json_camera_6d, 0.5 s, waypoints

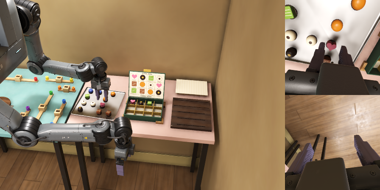R -78 290 1325, 0 78 62, -23 60 -76, 94. L -220 13 1701, 0 78 62, 99 8 -11, 34. Base. Camera 1131, 0 -78 -62
{"right": {"position": [-0.078, 0.290, 1.325], "rotation": [0.974, 0.144, -0.176, -0.228, 0.605, -0.763], "gripper": 0.094}, "left": {"position": [-0.220, 0.013, 1.701], "rotation": [0.137, -0.617, 0.775, 0.991, 0.082, -0.110], "gripper": 0.034}, "base": [0.000, 0.000, 0.000]}

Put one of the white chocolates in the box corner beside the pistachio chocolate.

{"right": {"position": [-0.078, 0.290, 1.325], "rotation": [0.974, 0.143, -0.177, -0.228, 0.604, -0.764], "gripper": 0.094}, "left": {"position": [-0.275, 0.014, 1.701], "rotation": [0.137, -0.616, 0.775, 0.991, 0.085, -0.107], "gripper": 0.034}, "base": [0.000, 0.000, 0.000]}
